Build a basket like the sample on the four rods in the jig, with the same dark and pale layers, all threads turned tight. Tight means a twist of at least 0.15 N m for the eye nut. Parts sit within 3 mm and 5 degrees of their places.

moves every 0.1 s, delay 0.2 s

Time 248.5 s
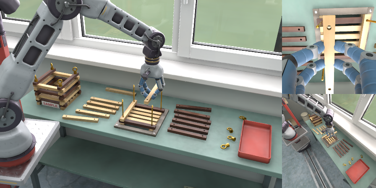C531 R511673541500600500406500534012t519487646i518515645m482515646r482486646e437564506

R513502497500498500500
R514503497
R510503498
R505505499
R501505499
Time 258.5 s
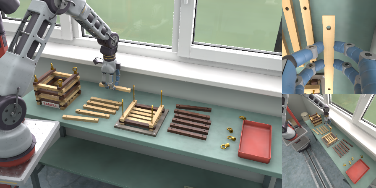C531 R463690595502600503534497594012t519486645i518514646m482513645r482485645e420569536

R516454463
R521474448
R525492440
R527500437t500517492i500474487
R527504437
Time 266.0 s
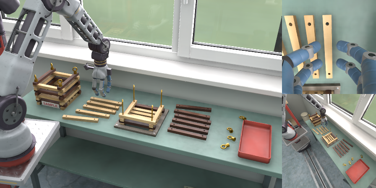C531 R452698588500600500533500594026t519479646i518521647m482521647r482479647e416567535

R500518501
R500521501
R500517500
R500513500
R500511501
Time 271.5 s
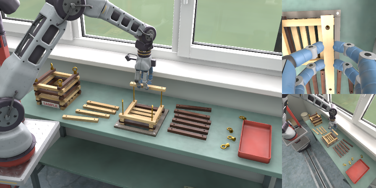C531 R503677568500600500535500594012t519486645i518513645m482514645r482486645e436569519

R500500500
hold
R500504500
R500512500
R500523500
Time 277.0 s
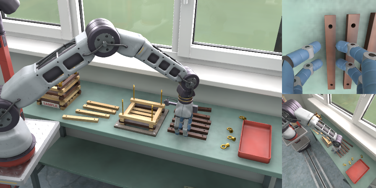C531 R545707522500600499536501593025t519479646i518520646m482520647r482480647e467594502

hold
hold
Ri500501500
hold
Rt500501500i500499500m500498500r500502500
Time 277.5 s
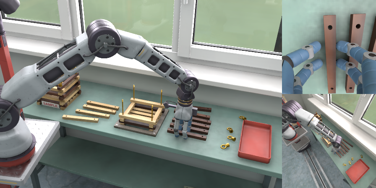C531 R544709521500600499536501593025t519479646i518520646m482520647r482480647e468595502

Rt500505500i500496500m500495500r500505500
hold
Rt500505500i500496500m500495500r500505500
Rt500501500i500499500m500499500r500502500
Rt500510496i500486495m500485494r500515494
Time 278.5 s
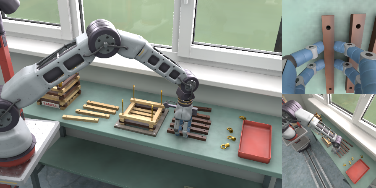C531 R544709521500600499536501593012t519486645i518514645m482514646r482487646e468595502

R500489500m500472485
R500480500
R500464500
R500450500
R500438501
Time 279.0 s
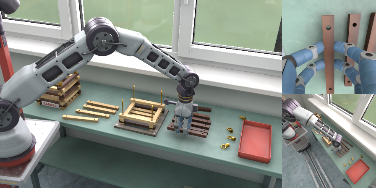C531 R544703521500600499536501593012t519486645i518514645m482514646r482487646e466593501

R497438502500498500500
R484445509500487500500
R470458516500475500500
R457476523500465500500
R450492526500459500500
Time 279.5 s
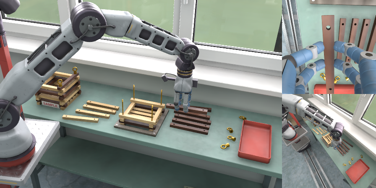C531 R540675523501600500525500597012t519486645i518514645m482514646r482487646e457579500

R446500528500456501500
R446501529500455500500
R446502529500456500500
R446503528500456500500
R447503527500457501500
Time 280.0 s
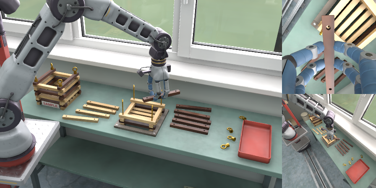C531 R515671537501600500454500589012t519486645i518514645m482514646r482487646e439565503

R451503526500459500500
R461502521500468500500
R473501514500477500500
R486501507500488501500
hold
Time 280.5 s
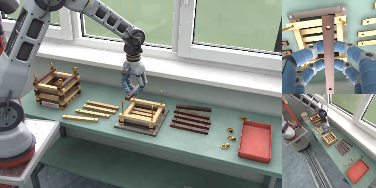C531 R491673549501600500409501541012t519486645i518514645m482514646r482487646e425557507

hold
hold
R494501502
R488501504
R487502505
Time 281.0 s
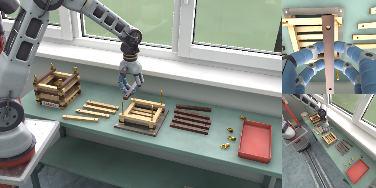C531 R489673550500600500406500534012t519486645i518514645m482514646r482487646e424557508

R491503503
R496504501
R499505500
R500508500
R500509500
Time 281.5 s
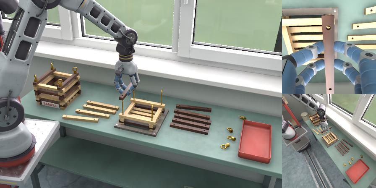C531 R484674552500600500406500534012t519486645i518514645m482514646r482487646e422556508

R500506500
R500502500
hold
hold
R500511500
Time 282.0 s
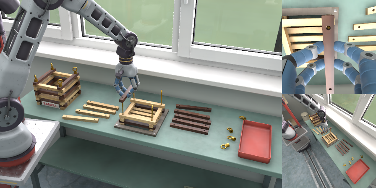C531 R484677552500600500406500534012t519486645i518514645m482514646r482487646e423557509

R500524500
R500536500
R500539500
R500533500
R500522500
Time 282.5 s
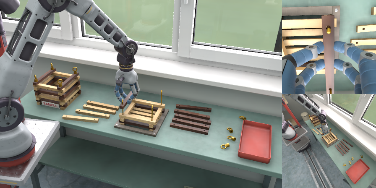C531 R484687552500600500406500534012t519486645i518514645m482514646r482487646e427560512

R500510500
hold
hold
hold
Rt500509497i500486495m500485494r500515494
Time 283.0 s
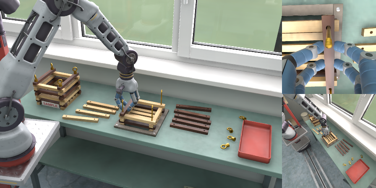C531 R484695552500600500406500534012t519486645i518514645m482514646r482487646e431564515

Rt500501500i500499500m500499500r500501500
Rt500499500i500501500m500501500r500499500
hold
Rt500499499i500500499m500500499r500500499
Ri500501500m500501500r500499500
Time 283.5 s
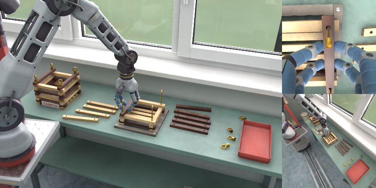C531 R484695552500600500406500534016t519485646i518516646m482516646r482485646e431564515

Rt500497500i500502500m500502500r500498500
Ri500503500m500502500r500498500
Rt500499500i500502500
Rt500499500m500502500r500497500
R500495500t500498501i500501501
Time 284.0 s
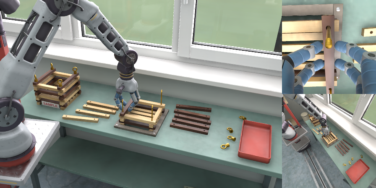C531 R484696552500600500406500534021t519482645i518518646m482518646r482483646e431564515

R500486500i500502501m500502500
R506474498500504500500t500498501r500498500
R516463495500511500500
R531464490500521500500
R546476485500532500500
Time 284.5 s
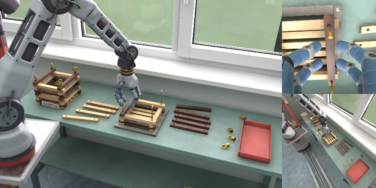C531 R486688551500600500407500538025t519480646i518520646m482520646r482480646e429562513

R556492481500539501500
R560502480500542501500
R560508480499542500500
R559512481499542500500
R559514481500542499500
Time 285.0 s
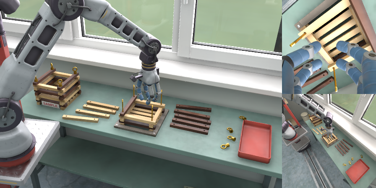C531 R511681543500600500446499584025t519479646i518521646m482521646r482479646e438565508

R558517481500542499500
R555520482500540500500
R551524483500537500500
R539525487500529499500
R522524493500516499500
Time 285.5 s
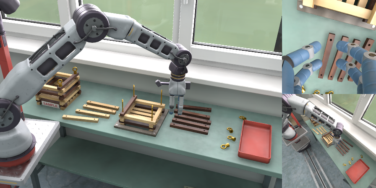C531 R540689533499600500515500599025t519479646i518521646m482521646r482479646e458583506

R508517498500506499500
R502509499
R500502500
hold
hold
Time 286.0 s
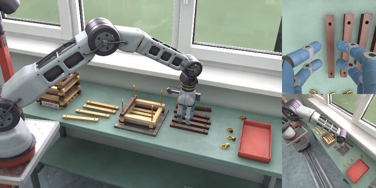C531 R548698530500600500536500593025t519479646i518521646m482521646r482479646e466595506

hold
R500509500
R500518501
R500522501
R500518500
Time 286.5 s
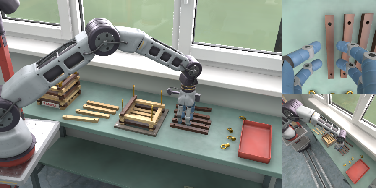C531 R548700531500600500535500594025t519479646i518521646m482521646r482479646e467595506

R500514499
R500511499
R499509498
R499507498
R499503498
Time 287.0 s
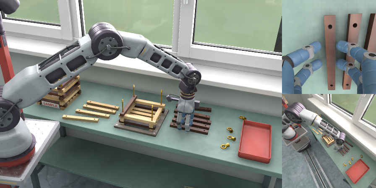C531 R548708531500600500535500594025t519479646i518521646m482521646r482479646e469599506

hold
hold
hold
Rt500503500i500497500m500498500r500503500
Rt500505500i500495500m500496500r500504500
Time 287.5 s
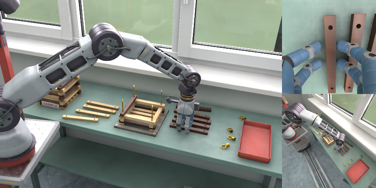C531 R548709530500600500535500594025t519479646i518521646m482521646r482479646e469599506

hold
Rt500504500i500495500m500496500r500504500
Rm500496500r500504500
Rt500510496i500486494m500487495r500513495
Rt500519491i500473486m500474487r500525487
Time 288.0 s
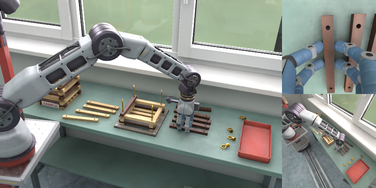C531 R548709530500600500535500594016t519484647i518516647m482517646r482483646e469599506

Rt500522489i500469483m500470484r500529484
Rt500520490i500472486m500474487r500526487
R500499500t500519491i500473486m500475488r500524488
R500494500500499500500t500518491i500474486m500476488
R500487500
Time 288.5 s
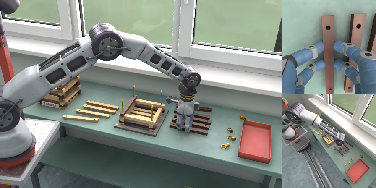C531 R548709530500600500535500594012t519486646i518514646m482514645r482486645e469599506

R496479502500492500500
R488473504500479500500
R480469507500467500500
R477470507500461500500
R476472508500459500500
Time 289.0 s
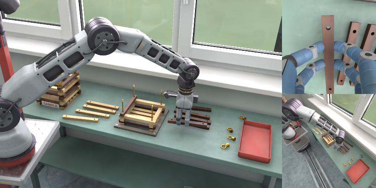C531 R545700531500600500516500599012t519486646i518514646m482514645r482486645e466594506

R476473507500459500500
R475472508500459500500
R475472508500459500500
R475472508500458500500
R476473508499458500500
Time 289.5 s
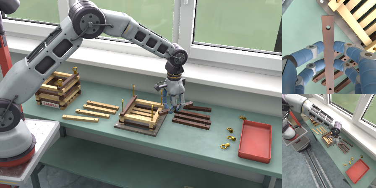C531 R532685535501600500448500585012t519486646i518514646m482514645r482486645e455580506

R478476507499463500500
R483481506500470500500
R489487503500481500500
R495494502500491501500
hold
